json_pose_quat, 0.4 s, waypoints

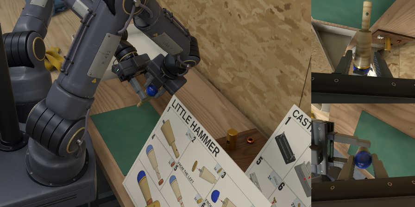R 403 11 168, -15 56 -81, 45 -69 -56, 34. L 399 29 144, 20 -79 -57, 97 25 -1, 44. Base. Camera -95 -1051 917, 36 75 -56, 91 -42 2
{"right": {"position": [0.403, 0.011, 0.168], "rotation": [0.305, -0.920, -0.247, 0.002], "gripper": 0.034}, "left": {"position": [0.399, 0.029, 0.144], "rotation": [0.364, 0.541, 0.703, -0.284], "gripper": 0.044}, "base": [0.000, 0.000, 0.000]}

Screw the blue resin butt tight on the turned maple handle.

{"right": {"position": [0.403, 0.009, 0.169], "rotation": [0.306, -0.914, -0.267, -0.005], "gripper": 0.024}, "left": {"position": [0.398, 0.032, 0.139], "rotation": [0.365, 0.538, 0.705, -0.283]}}
